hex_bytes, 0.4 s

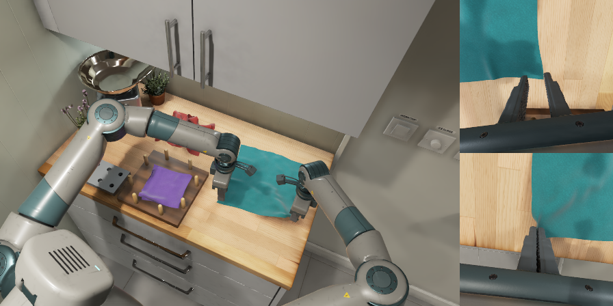R 285 1044 534, 0 100 0, 41 0 91, 2. L 39 1039 616, 0 100 0, -25 0 -97, 29. Base. Camera 1092, 5 79 61, 100 -6 0

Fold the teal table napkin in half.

800800800800800800F9480A8229577FE7FD81EC69800800800
